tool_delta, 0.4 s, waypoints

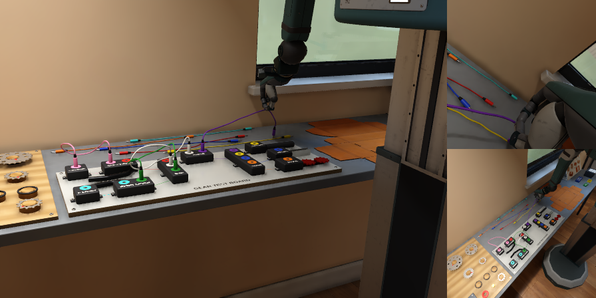R 143 320 1396, -2 100 6, -27 -7 96, 0, tips 18 39 106, 19 50 108, 7 45 63. Base. Camera 426, 1 31 95, 100 -2 0

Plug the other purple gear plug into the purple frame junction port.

R500500500500500500500t500505497i501494496m500500500 B500500500
